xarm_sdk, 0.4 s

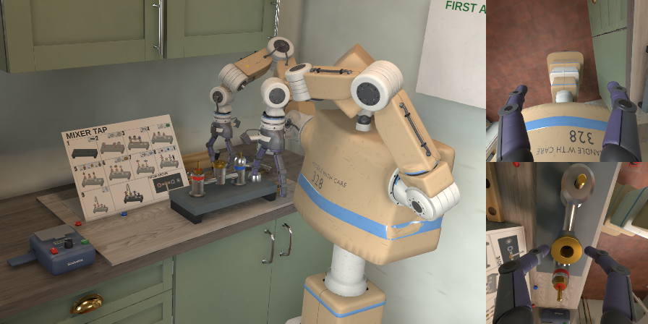R 194 -498 180, 0 0 -100, -31 95 0, 57, tips 0 -37 146, 0 36 146. L 284 -32 307, 0 0 -100, 0 -100 0, 126, tips 0 75 146, 0 -74 147. Base. Camera 994 1107 864, -45 -82 -35, -88 47 6
right.set_servo_cartesian([194.2, -497.9, 179.5, 179.8, 0.1, -162.0])
right.set_gripper_position(381)
right.move_thumb(0.0, -36.7, 145.5)
right.move_index(0.0, 36.4, 146.3)
left.set_servo_cartesian([283.6, -32.4, 306.6, -179.9, 0.1, 0.0])
left.set_gripper_position(850)
left.move_thumb(0.0, 74.6, 146.0)
left.move_index(0.0, -74.1, 146.5)
base.move(0.0, 0.0, 0.0)

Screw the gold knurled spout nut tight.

right.set_servo_cartesian([193.8, -497.4, 180.1, 180.0, -0.1, -129.7])
right.set_gripper_position(386)
right.move_thumb(0.0, -36.6, 145.6)
right.move_index(0.0, 36.9, 146.3)
left.set_servo_cartesian([283.7, -32.2, 306.7, -179.9, 0.1, 0.0])
base.move(-0.2, 0.0, 0.0)
